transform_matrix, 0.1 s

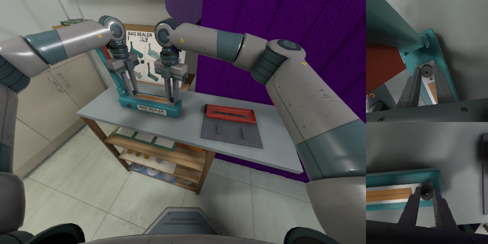R 616 58 93, 0 1 -100, -50 -87 -1, 26. L 675 265 93, 0 0 -100, 87 -50 -1, 25. Base. Camera 135 2 448, 68 1 -74, 1 -100 0
right matrix: 0.867 -0.499 0.000 0.616 -0.499 -0.867 0.006 0.058 -0.003 -0.006 -1.000 0.093; gripper: 0.026
left matrix: 0.500 0.866 -0.005 0.675 0.866 -0.500 0.002 0.265 0.000 -0.005 -1.000 0.093; gripper: 0.025
base: 0.000 0.000 0.000

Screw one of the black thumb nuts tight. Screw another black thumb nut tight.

right matrix: 0.463 -0.886 -0.006 0.616 -0.886 -0.463 0.007 0.058 -0.009 0.002 -1.000 0.093; gripper: 0.000
left matrix: 0.885 0.466 -0.004 0.676 0.466 -0.885 0.004 0.265 -0.002 -0.005 -1.000 0.092; gripper: 0.000
